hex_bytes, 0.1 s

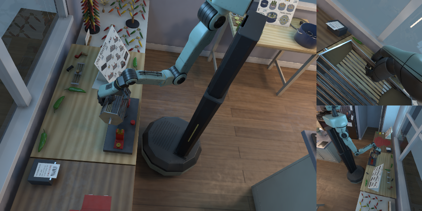R -139 1121 769, 0 100 0, -100 0 -3, 0, tips 20 55 145, 28 70 150, 4 64 150, -16 65 145. Base. Camera 1352, 12 81 57, 99 -15 0

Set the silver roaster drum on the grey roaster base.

8027FB7FE800800800FFF80080080080080080080080080080080080073C8017CC
